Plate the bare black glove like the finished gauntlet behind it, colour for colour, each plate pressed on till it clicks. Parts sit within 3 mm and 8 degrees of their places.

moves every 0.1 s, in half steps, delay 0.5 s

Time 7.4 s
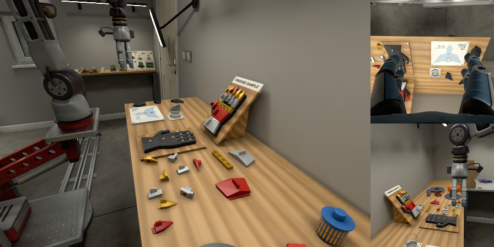C525 R431523464500600500463499593126t518426647i518574647m482574647r482426647e339441456

hold
B500496500
B499484500
B499469500
B499455500
B498446499
B497441499
B498442500
B499447500
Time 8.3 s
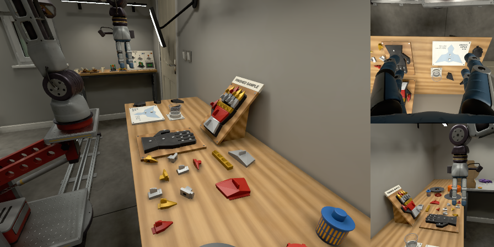C525 R433522458500600500463500593126t518426647i518574647m482574647r482426647e341441450

B498457500
B498470500
B500485500
hold
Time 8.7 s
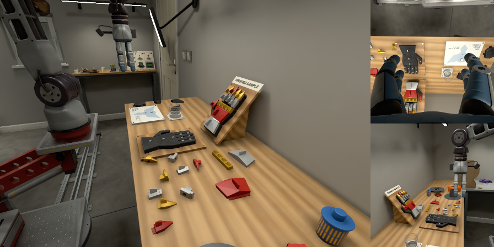C525 R441523435500600501463499593126t518426647i518574647m482574647r482426647e349441427

hold
hold
hold
hold
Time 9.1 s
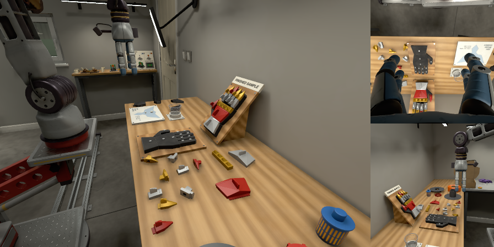C525 R446523422500600501463499593126t518426647i518574647m482574647r482426647e354441414

R523496490500510500500t500502500i500498500m500498500r500502500
R551492478500522500500t500505500i500495500m500495500r500505500
R580496464500538498500
R597498455500552498500t500504500i500496500m500496500r500504500
R612500448500564498500t500511503i500483504m500483504r500517504
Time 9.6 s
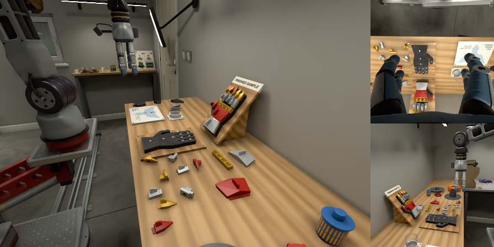C525 R446523422500600501463499593126t518426647i518574647m482574647r482426647e354441414

R618500443500572496500t500499500i500500499m500500499r500500499
R620500441500580494500t500501500i500497500m500497500r500503500
R618502441498586496500t500514501i500479501m500479501r500521501
R616504441498590496500t500499499i500504499m500504499r500496499
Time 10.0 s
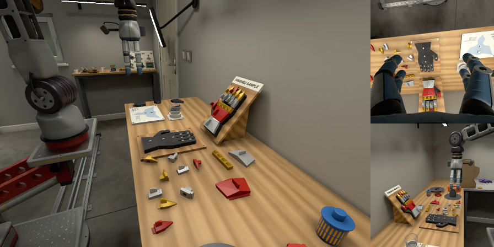C525 R458521417500600501483499599122t518431647i518569647m482569647r482431647e369440416

R612510444498590496500
R606522446496592496500
R601538451496594496500
R591554457496594496500
